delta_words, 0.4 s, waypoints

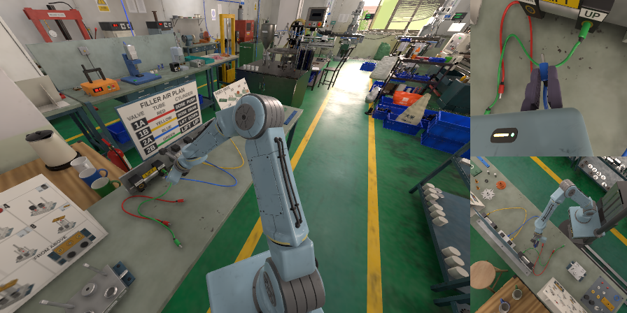R -292 530 473, -70 71 4, 7 1 100, 12. Camera 641, 0 66 75, 100 0 0

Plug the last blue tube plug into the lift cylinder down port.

R left 81 down 22 near 44 tipaway 3 cw 27 tipleft 7 close 12
